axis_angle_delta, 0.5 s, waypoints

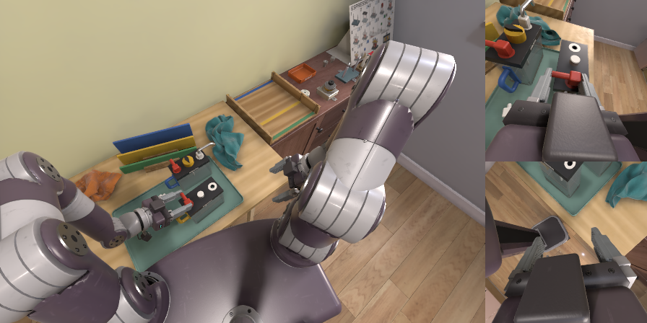R 241 -233 1130, 20 54 -82, 94 -35 0, 94. L 328 70 1060, 31 -84 -45, -94 -35 1, 54. Base. Camera 3 -26 1750, 49 -19 -85, -36 -93 0

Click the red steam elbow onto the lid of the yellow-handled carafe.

right position: 0.2 0.0 0.0; rotation: -0.06 0.31 -0.95 0.5
left position: 0.1 0.0 -0.1; rotation: -0.60 -0.80 -0.03 0.7; gripper: 6.8
base: 0.0 0.0 0.0
